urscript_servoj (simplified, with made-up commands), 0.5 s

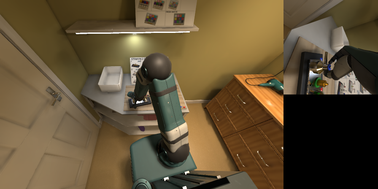R joints -15 32 129 -25 -39, 544 116 109, 31 -31 -90, 71 70 0, 14, tips 15 27 124, 15 68 125, 6 44 74. Torso joints 655. Base. Head -12 52. Camera 14 157 821, 61 -13 -78, -21 -98 0
servoj([-0.2544, 0.5591, 2.2556, -0.4427, -0.6823])
rq_move(217)
set_thumb([0.015, 0.027, 0.124])
set_index([0.015, 0.068, 0.125])
set_middle([0.006, 0.044, 0.074])
set_torso([0.655])
set_base([0.000, 0.000, 0.0000])
set_head([-0.2110, 0.9003])

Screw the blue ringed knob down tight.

servoj([-0.2460, 0.5538, 2.2397, -0.3963, -0.6073])
rq_move(227)
set_index([0.015, 0.061, 0.125])
set_middle([0.006, 0.044, 0.073])
